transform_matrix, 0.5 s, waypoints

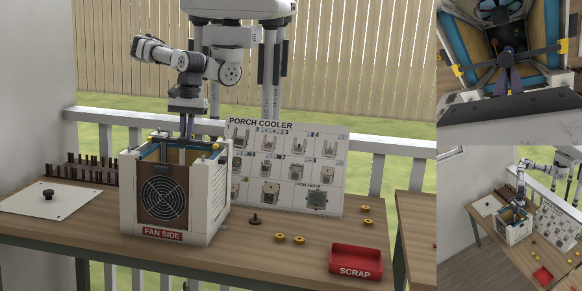R 787 26 251, 17 0 -99, -1 -100 0, 9. Base. Camera 2147 493 658, -93 -25 -29, -27 96 3
matrix: 0.985 -0.006 0.172 0.787 -0.006 -1.000 0.000 0.026 0.172 -0.001 -0.985 0.251; gripper: 0.009
base: 0.000 0.000 0.000

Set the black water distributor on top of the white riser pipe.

matrix: 0.985 -0.005 0.172 0.787 -0.006 -1.000 0.001 0.027 0.172 -0.002 -0.985 0.234; gripper: 0.000
